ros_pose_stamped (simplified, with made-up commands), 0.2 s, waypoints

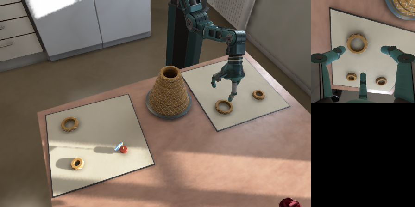R 331 504 110, -1 -1 -100, -75 -67 1, 99, tips 0 -58 152, 50 29 153, -50 29 153. Base. Camera 1143 707 948, -50 -38 -78, -61 79 0
pose: {position: {x: 0.3310, y: 0.5041, z: 0.1099}, orientation: {x: 0.913, y: -0.408, z: -0.001, w: 0.005}}
gripper: {position: 0.0995}
thumb: {thumb_x: 0.0000, thumb_y: -0.0581, thumb_z: 0.1524}
index: {index_x: 0.0501, index_y: 0.0290, index_z: 0.1525}
middle: {middle_x: -0.0503, middle_y: 0.0291, middle_z: 0.1525}
base: {forward: 0.0000, left: 0.0000, turn_left: 0.000}

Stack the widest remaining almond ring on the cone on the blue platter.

pose: {position: {x: 0.3467, y: 0.5189, z: 0.0720}, orientation: {x: 0.910, y: -0.415, z: 0.001, w: 0.001}}
gripper: {position: 0.0998}
thumb: {thumb_x: 0.0000, thumb_y: -0.0579, thumb_z: 0.1524}
index: {index_x: 0.0504, index_y: 0.0292, index_z: 0.1525}
middle: {middle_x: -0.0508, middle_y: 0.0289, middle_z: 0.1525}
base: {forward: 0.0002, left: 0.0000, turn_left: 0.000}
